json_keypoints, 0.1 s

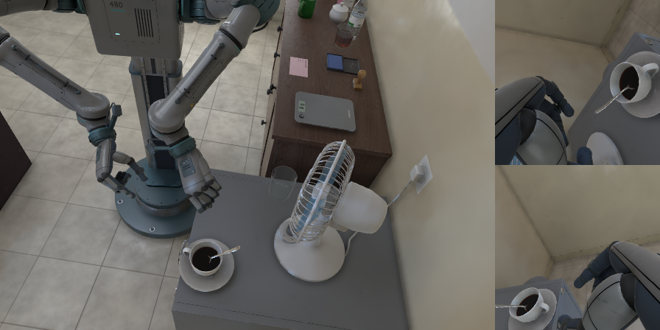R 573 60 195, 27 78 -57, 93 -37 -5, 20, tips 14 21 122, 15 75 123, 6 36 87, -9 32 78, -18 32 70. L 601 250 199, -5 59 -81, -100 -8 0, 22, tips 16 -19 106, 17 -77 105, 7 -36 86, -8 -31 78, -18 -33 70. Camera 1077 251 922, -63 10 -77, 3 99 11
{"right": {"points": [540.0, -33.0, 262.7, 554.3, 67.7, 195.9, 591.4, 53.0, 193.7], "thumb": [14.5, 20.6, 122.3], "index": [15.2, 74.8, 122.9], "middle": [6.3, 36.2, 86.8], "ring": [-8.8, 31.5, 78.5], "little": [-18.1, 31.9, 70.1]}, "left": {"points": [606.3, 179.5, 295.7, 579.7, 248.3, 198.7, 622.1, 251.8, 198.8], "thumb": [16.5, -19.0, 105.8], "index": [16.7, -77.0, 105.3], "middle": [6.7, -36.0, 86.4], "ring": [-8.4, -31.5, 78.3], "little": [-18.5, -32.5, 70.2]}}

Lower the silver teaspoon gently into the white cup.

{"right": {"points": [540.2, -33.1, 262.7, 554.5, 67.6, 195.9, 591.6, 52.9, 193.7], "thumb": [14.6, 20.3, 122.3], "index": [15.1, 75.5, 122.9], "middle": [6.3, 36.0, 85.9], "ring": [-8.8, 31.4, 78.0], "little": [-17.9, 32.1, 70.5]}, "left": {"points": [603.6, 178.5, 298.0, 576.0, 247.3, 201.3, 618.7, 251.0, 201.2], "thumb": [16.1, -18.8, 106.4], "middle": [6.6, -35.7, 86.4], "ring": [-8.5, -31.4, 77.5], "little": [-18.3, -32.6, 70.4]}}
